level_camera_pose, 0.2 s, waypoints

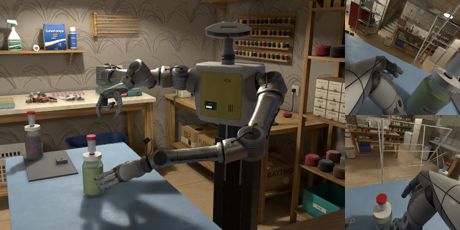R -270 354 1488, -8 90 -43, -98 0 18, 34, tips 13 16 134, 17 85 135, 7 47 80, -11 43 71. L -245 569 1350, -68 50 53, 62 0 79, 104, tips 9 10 133, 25 -112 135, 7 -112 135, -11 -112 131. Base. Camera 674, 0 23 97, 100 0 0
R433588622492590457402500518034t500500500i500500500m500500500r500500500 L439642587432550553562500579104t500500500i500500500m500500500r500500500 B500500500

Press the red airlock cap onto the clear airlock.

R433589622492590457402500518034t500499500i500499500 L440642587432550554562500578104i500501501r500501500
